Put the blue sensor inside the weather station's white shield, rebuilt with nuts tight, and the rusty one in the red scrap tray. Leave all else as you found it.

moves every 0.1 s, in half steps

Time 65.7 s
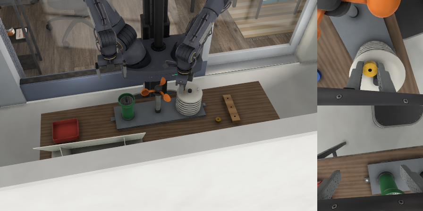C551 R446779519500600500599500516110e418693587 L530787505500600500530500596025e570693563

L503496501500382500500
L503496503500382500500
L503496503500384500500
L503496503501382502500e470492513
L503496503501382502500
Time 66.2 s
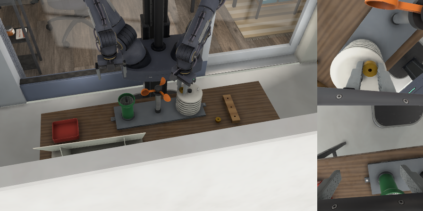C551 R446779519500600500599500516110e418693587 L530787505500600499421500561025e563691566

L501496504503384501500
L501496504503384501500
L501496504501382502500
L501496504501382502500
L501496504501382502500
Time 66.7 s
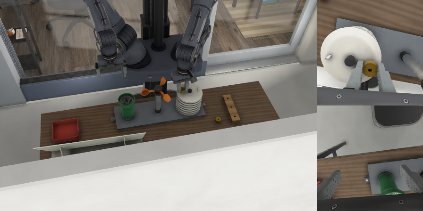C551 R446779519500600500599500516110e418693587 L530787505501600499410500457025e555690569

L501496504501382502500
L501496504501384502500
L499496504501382502500
L499496503501384502500e459500510
L499496503501384502500
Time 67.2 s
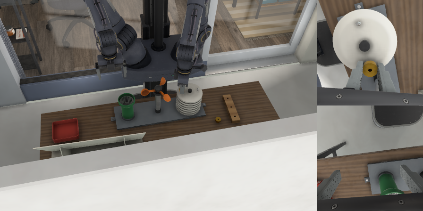C551 R446779519500600500599500516110e418693587 L530787505501600500497500400025e546689572

L499496503499384503500
L501498502499384503500
L501496502501384502500
L501494502500384500500
L500492500500392500500
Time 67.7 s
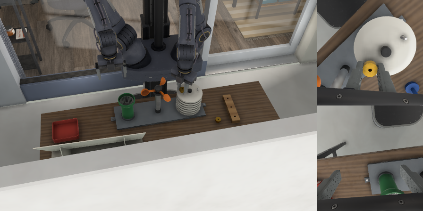C551 R446779519500600500599500516110e418693587 L530786505500600500587500451025e534690575

L500492500500426500500e458512506
L501492502500470500500e472508506
Le486504503
hold
L503498501500500500500
hold
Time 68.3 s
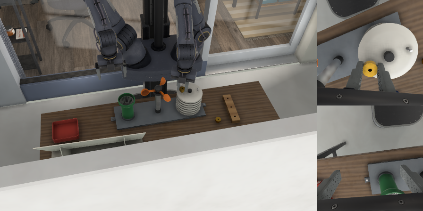C551 R446779519500600500599500516110e418693587 L530786505500600500596500473025e527692576

L503494501
L502478499498504501500
L507464495498508501500
L522468477498520501500
L539482459500532500500
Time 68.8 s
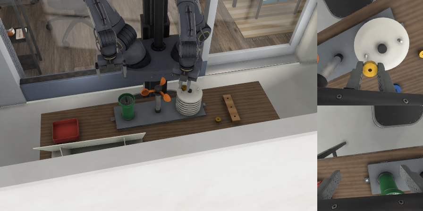C551 R446779519500600500599500516110e418693587 L533780502500600500593500463025e530691576

L556502442500542500500
L565516432500550500500
L567526430500552500500
L563534431498554501500
L562544434497556499500
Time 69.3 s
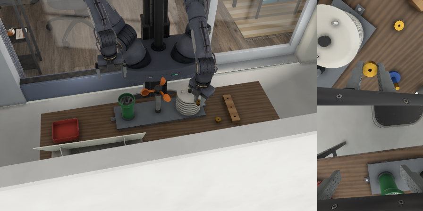C551 R446779519500600500599500516110e418693587 L550788483500600501565501424025e540697557

L560554436497556499500
L554566443498556501500
L549576451498556501500
L536582464497552499500
L522578477497546499500
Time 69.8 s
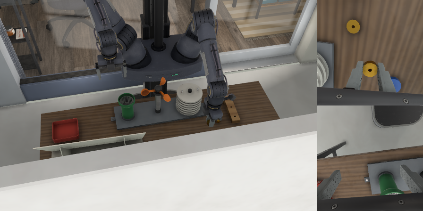C551 R446779519500600500599500516110e418693588 L562806470500600500524500403025e550710539

L511564490500536500500
L503542497500522500500
L501528502500510500500
L501520502498504501519
L501510502
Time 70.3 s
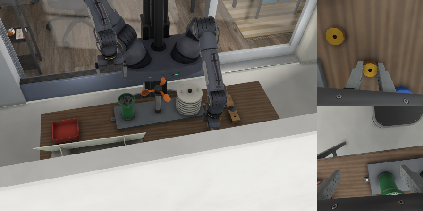C551 R446779519500600500599500516110e418693588 L563819469500600500505500400025e552716534

hold
hold
hold
hold
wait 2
R518502515502478499460 L501480502
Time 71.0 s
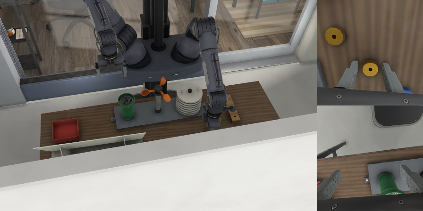C551 R446779520500600500599500517110e418693588 L563818469500600500505500400044e552716534

R535508528503454501460 L499462504501506502511
R556516538505430502460 L490456514501532508500
R570522543508412504500 L478462529503560516500
R581526544506402506461 L469476545505580521500
R584526538505398509500 L460486556511590524500
